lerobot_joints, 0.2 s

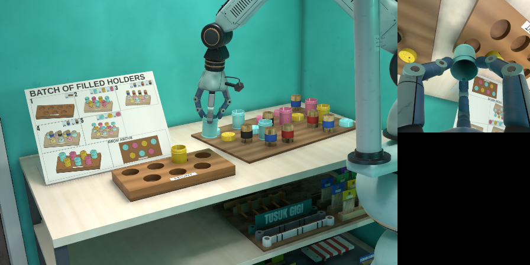R joints -33 34 94 -6 39 -52, 471 311 158, 12 7 -99, 1 100 7, 41, tips 0 -28 146, 26 15 146, -25 14 146. Torso joints 302. Base. Camera -816 958 602, 86 -40 -33, -44 -90 -5
{"j1.pos": -33.2, "j2.pos": 34.4, "j3.pos": 93.9, "j4.pos": -5.5, "j5.pos": 39.1, "j6.pos": -52.0, "grip.pos": 29, "thumb_x.pos": 0.0, "thumb_y.pos": -27.9, "thumb_z.pos": 146.0, "index_x.pos": 25.6, "index_y.pos": 15.0, "index_z.pos": 145.9, "middle_x.pos": -24.6, "middle_y.pos": 14.1, "middle_z.pos": 146.4, "t1.pos": 302.1, "forward.pos": 0.0, "left.pos": 0.0, "turn_left.pos": 0.0}

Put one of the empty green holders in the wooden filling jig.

{"j1.pos": -35.2, "j2.pos": 37.5, "j3.pos": 91.7, "j4.pos": -5.9, "j5.pos": 38.0, "j6.pos": -49.7, "grip.pos": 19, "thumb_x.pos": 0.0, "thumb_y.pos": -17.9, "thumb_z.pos": 142.5, "index_x.pos": 13.2, "index_y.pos": 8.5, "index_z.pos": 141.8, "middle_x.pos": -11.1, "middle_y.pos": 5.6, "middle_z.pos": 141.2, "t1.pos": 302.1, "forward.pos": -0.2, "left.pos": -0.1, "turn_left.pos": 0.0}
